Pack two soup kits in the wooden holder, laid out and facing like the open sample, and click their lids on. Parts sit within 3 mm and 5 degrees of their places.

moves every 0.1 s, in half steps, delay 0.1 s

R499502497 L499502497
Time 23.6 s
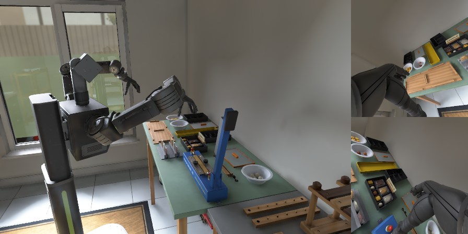C519 R513593543500600500580500560081t513490603i518589604m503590605r489590602l476588586e491552453 L426579618500600500420500440081t513510603i518411604m503410605r489410602l476412586e332543605

R499498497 L499498497
R499490497e499488502 L499490497e503486499
R499478497e499476502 L499480497e503474499
R498466499e499460502 L499466497e503460499
R498454499e499450502 L498454499e503450499
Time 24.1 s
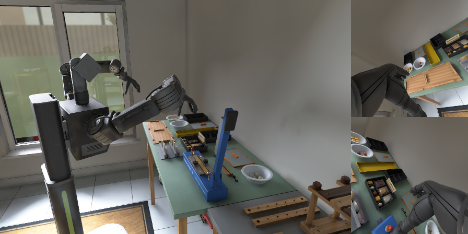C519 R513592543500600500580500560081t513490603i518589604m503590605r489590602l476588586e491550453 L426577618500600500420500440081t513510603i518411604m503410605r489410602l476412586e332542605

R498442499e499442502 L498442499e503442497
R499434497e497440501 L498434499e503438497
R499436497e497440501 L497436497e503438497
R499442497e499442502 L497442497e503440497
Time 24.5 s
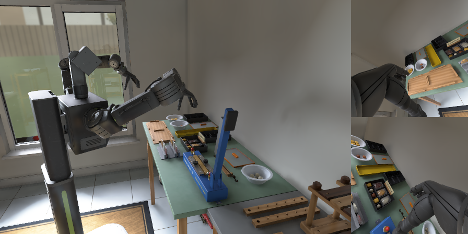C519 R513583543500600500580500560081t513490603i518589604m503590605r489590602l476588586e491542453 L426569618500600500420500440081t513510603i518411604m503410605r489410602l476412586e332534605

R499446497e499442502 L499444497e503440499
R499446497e499442502 L499446497e503440499
R499448497e499442502 L499446497e503440499
R499446497e499442502 L499446497e503440499
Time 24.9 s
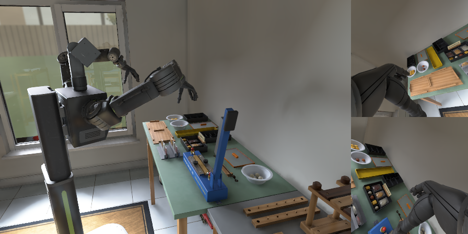C519 R513573543500600500580500560081t513490603i518589604m503590605r489590602l476588586e491533453 L426559618500600500420500440081t513510603i518411604m503410605r489410602l476412586e332525605

R498444499e499442502 L499444497e503440499
R498446499e499442502 L499446497e503440499
R498446499e499442502 L499446497e503440499
R497448497e499442502 L498448499e503442499
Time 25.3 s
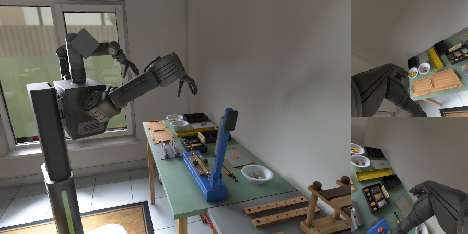C519 R513564543500600500580500560081t513490603i518589604m503590605r489590602l476588586e491524453 L426550618500600500420500440081t513510603i518411604m503410605r489410602l476412586e332516605

R497446497e499442502 L498446499e503442499
R497446497e499442502 L497446497e503442499
R499446497e499442502 L497446497e503442499
R499446497e499442502 L497446497e503442499
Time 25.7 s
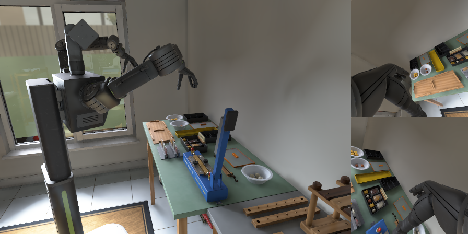C519 R513556543500600500580500560081t513490603i518589604m503590605r489590602l476588586e491515453 L426541618500600500420500440081t513510603i518411604m503410605r489410602l476412586e332507605

R499446497e499444502 L499448497e503442499
R499446497e499444502 L499446497e503442499
R499448497e499444502 L499448497e503442499
R499450497e499444502 L499448497e503442499
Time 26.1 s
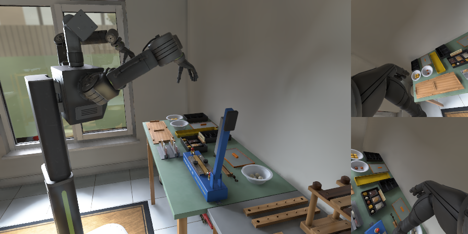C519 R513547543500600500580500560081t513490603i518589604m503590605r489590602l476588586e491506453 L426532618500600500420500440081t513510603i518411604m503410605r489410602l476412586e332498605

R499456497e501446503 L499456497e502446501
R499466497e501454503 L499466497e501452503
R499480497e501468503 L498480499e501468503
hold
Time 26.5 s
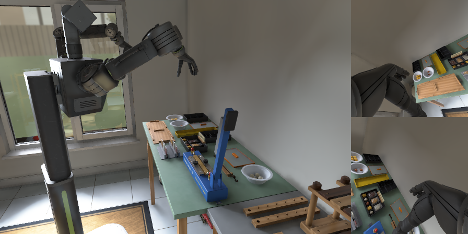C519 R513539543500600500580500560081t513490603i518589604m503590605r489590602l476588586e491498453 L426525618500600500420500440081t513510603i518411604m503410605r489410602l476412586e332490605

hold
R498498499
hold
hold
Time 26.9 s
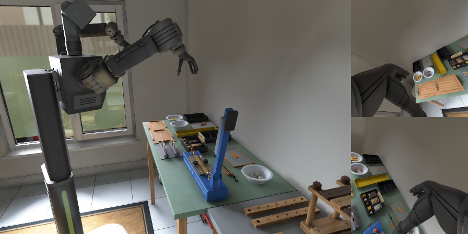C519 R513538543500600500580500560081t513490603i518589604m503590605r489590602l476588586e491496453 L426524618500600500420500440081t513510603i518411604m503410605r489410602l476412586e332488606

hold
hold
B504504497
B512510491
B521517484
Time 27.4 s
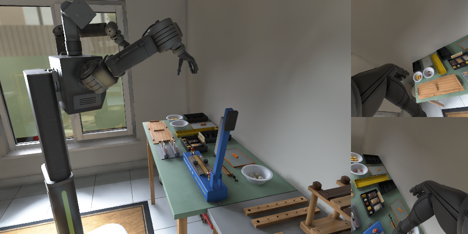C519 R513538543500600500580500560081t513490603i518589604m503590605r489590602l476588586e491496453 L426523618500600500420500440081t513510603i518411604m503410605r489410602l476412586e332488606

R501504509 L501506509 B529523479
B536529474
B542534469
B547537465
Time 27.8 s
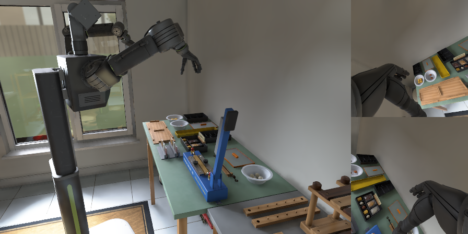C519 R519538549500600500584500555081t513490603i518589604m503590605r489590602l476588586e492496461 L437523628500600500417500445081t513510603i518411604m503410605r489410602l476412586e342488622

B551540462
B555543460
B556544459
B557544459
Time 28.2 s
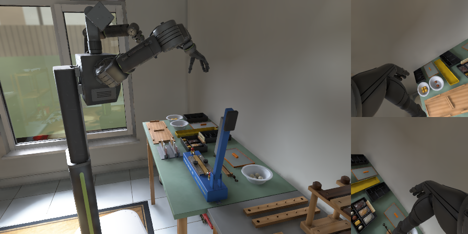C519 R531538559500600500589500546081t513490603i518589604m503590605r489590602l476588586e495496474 L458523647500600500411500454081t513510603i518411604m503410605r489410602l476412586e363488651

B555543459
B553542461
B549539463
B545535467
